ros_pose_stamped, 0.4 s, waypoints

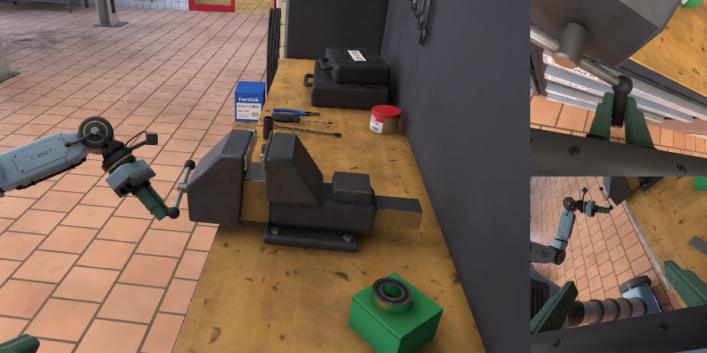R 374 -72 1277, -15 75 -65, 91 -14 -38, 110. L 270 503 923, 69 -25 -68, 0 -94 34, 16. Camera 572 -204 1449, -10 86 -51, 99 13 2
right_pose: {position: {x: 0.3738, y: -0.0717, z: 1.2768}, orientation: {x: -0.736, y: -0.530, z: -0.175, w: 0.383}}
right_gripper: {position: 0.1100}
left_pose: {position: {x: 0.2704, y: 0.5030, z: 0.9227}, orientation: {x: 0.915, y: 0.065, z: 0.365, w: 0.162}}
left_gripper: {position: 0.0157}

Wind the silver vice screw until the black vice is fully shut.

right_pose: {position: {x: 0.3744, y: -0.0724, z: 1.2765}, orientation: {x: -0.736, y: -0.530, z: -0.175, w: 0.383}}
left_pose: {position: {x: 0.2718, y: 0.5802, z: 0.8678}, orientation: {x: 0.916, y: 0.066, z: 0.361, w: 0.164}}
left_gripper: {position: 0.0107}
